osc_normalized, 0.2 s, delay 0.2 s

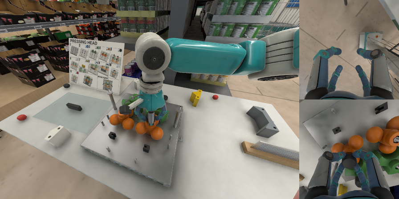R 346 -130 941, -1 1 -100, 91 -40 -1, 28, tips 0 -20 123, 20 0 123, 0 21 122, -21 0 123. L 271 421 1014, 1 0 -100, 67 -74 1, 54, tips 0 34 123, 33 0 123, 0 -34 123, -33 0 123. Base. Head -25 42. Camera 151 -36 1222, 67 -31 -67, -42 -91 0

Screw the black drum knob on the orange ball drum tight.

[0.002, 0.002, 0.001, 0.004, -0.004, -0.478, 0.79, 0.000, 0.000, 0.000, 0.000, 0.000, 0.000, 0.000, 0.000, 0.000, 0.000, 0.000, 0.000, 0.000, 0.000, 0.000, 0.000, 0.000, 0.000, 0.14, 0.000, 0.000, 0.000, 0.000, 0.000, 0.000, 0.000, 0.000, 0.000, 0.000, 0.000, 0.000, 0.000, 0.000, 0.000, 0.000, 0.000]
